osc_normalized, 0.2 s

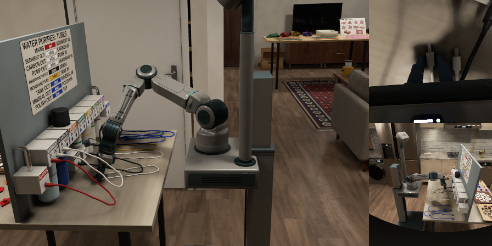R 550 150 17, 32 14 -94, 43 -90 1, 24. Base. Camera 22 1564 768, 10 -94 -33, -100 -9 -4

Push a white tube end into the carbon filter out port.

[0.002, 0.001, -0.004, 0.012, 0.000, 0.000, 0.57, 0.000, 0.000, 0.000]
